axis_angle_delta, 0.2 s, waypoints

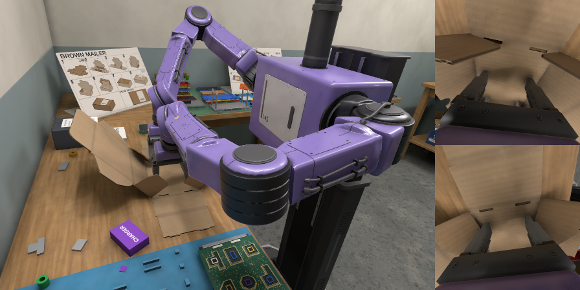R 410 -172 18, 0 7 -100, -100 -3 -1, 72. L 406 -75 18, 1 -28 -96, 100 3 0, 80. Base. Camera 503 572 455, -31 -84 -45, -95 31 6

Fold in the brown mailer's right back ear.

right position: 0.1 0.8 0.2; rotation: -0.97 0.25 0.01 0.9; gripper: 6.0
left position: 0.1 -0.1 -1.0; rotation: 0.67 -0.39 0.63 0.1
base: 0.0 0.0 0.0
